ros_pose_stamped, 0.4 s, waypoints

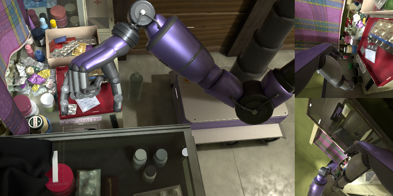R 663 -142 1183, 1 100 -7, 99 0 13, 168, tips 26 -18 216, 37 182 218, 7 183 219, -22 184 213, -49 181 180. L 860 415 990, 6 73 -68, -99 -6 -15, 100, tips 27 4 217, 26 -168 219, 11 -76 130, -17 -71 116, -37 -68 104. Camera 823 886 1893, -15 -47 -87, -99 12 10
right_pose: {position: {x: 0.6631, y: -0.1425, z: 1.1832}, orientation: {x: -0.486, y: -0.548, z: -0.513, w: 0.447}}
right_gripper: {position: 0.1680}
right_thumb: {thumb_x: 0.0262, thumb_y: -0.0185, thumb_z: 0.2162}
right_index: {index_x: 0.0369, index_y: 0.1823, index_z: 0.2183}
right_middle: {middle_x: 0.0069, middle_y: 0.1831, middle_z: 0.2193}
right_ring: {ring_x: -0.0219, ring_y: 0.1838, ring_z: 0.2128}
right_little: {little_x: -0.0491, little_y: 0.1807, little_z: 0.1800}
left_pose: {position: {x: 0.8603, y: 0.4149, z: 0.9900}, orientation: {x: -0.688, y: 0.605, z: 0.240, w: 0.320}}
left_gripper: {position: 0.0996}
left_thumb: {thumb_x: 0.0265, thumb_y: 0.0039, thumb_z: 0.2174}
left_index: {index_x: 0.0263, index_y: -0.1676, index_z: 0.2193}
left_middle: {middle_x: 0.0108, middle_y: -0.0763, middle_z: 0.1302}
left_ring: {ring_x: -0.0173, ring_y: -0.0705, ring_z: 0.1156}
left_little: {little_x: -0.0371, little_y: -0.0680, little_z: 0.1043}

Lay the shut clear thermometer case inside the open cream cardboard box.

right_pose: {position: {x: 0.6628, y: -0.1422, z: 1.1834}, orientation: {x: -0.484, y: -0.549, z: -0.513, w: 0.449}}
left_pose: {position: {x: 0.8834, y: 0.4237, z: 0.9442}, orientation: {x: -0.646, y: 0.619, z: 0.322, w: 0.309}}
left_gripper: {position: 0.0990}
left_index: {index_x: 0.0263, index_y: -0.1673, index_z: 0.2191}
left_middle: {middle_x: 0.0111, middle_y: -0.0763, middle_z: 0.1305}
left_ring: {ring_x: -0.0175, ring_y: -0.0710, ring_z: 0.1158}
left_little: {little_x: -0.0366, little_y: -0.0678, little_z: 0.1042}
